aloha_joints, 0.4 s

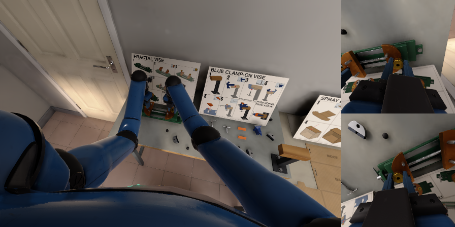R joints -33 45 45 0 -91 -132, 584 115 983, 0 0 -100, 26 97 0, 27. L joints 8 26 80 0 -106 151, 584 285 984, 0 0 -100, 37 93 0, 27. Torso joints 804. Base. Camera 99 16 1716, 52 12 -84, 22 -97 0
[0.135, 0.452, 1.392, -0.002, -1.841, 2.628, 0.29, -0.580, 0.792, 0.794, -0.001, -1.585, -2.303, 0.29, 0.804, 0.000, 0.000, 0.000]

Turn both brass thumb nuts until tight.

[0.136, 0.450, 1.392, 0.000, -1.839, 1.731, 0.00, -0.580, 0.796, 0.788, 0.000, -1.585, -1.406, 0.00, 0.804, 0.000, 0.000, 0.000]
